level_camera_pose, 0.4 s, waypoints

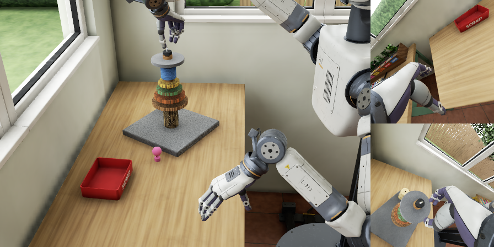R -76 570 1520, 1 100 1, 50 -1 86, 44, tips 15 17 124, 24 76 126, 6 76 125, -10 40 66, -21 39 59. L 80 796 896, 0 100 0, 100 0 10, 96, tips 15 12 123, 21 -106 124, 4 -106 125, -13 -107 122, -28 -104 102. Base. Camera 958, -2 51 86, 100 3 0
R481643630501600501550499586044t500500500i500500500m500500500r500500500l500500500 L520699474500600500600500510096t500500500i500500500m500500500r500500500l500500500 B500500500

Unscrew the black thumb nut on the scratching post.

R479653638500600500558500581042t500503500i500497500m500497500
